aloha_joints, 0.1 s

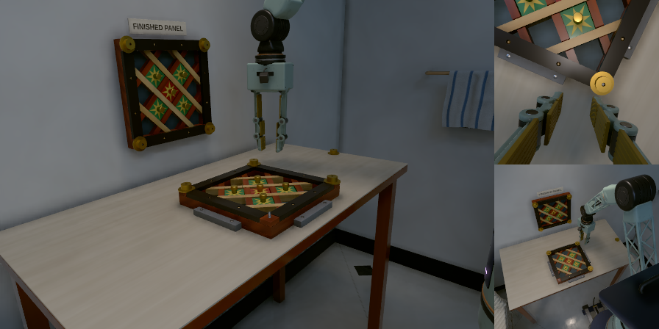R joints -3 33 110 1 37 76, 737 40 106, 0 1 -100, 96 27 1, 46. Torso joints 23. Base. Camera 92 876 359, 64 -71 -29, -75 -66 -3
[-0.049, 0.571, 1.927, 0.025, 0.640, 1.324, 0.26, 0.023, 0.000, 0.000, 0.000]

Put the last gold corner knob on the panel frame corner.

[0.019, 0.565, 1.941, -0.007, 0.633, 1.072, 0.26, 0.023, 0.000, 0.000, 0.000]
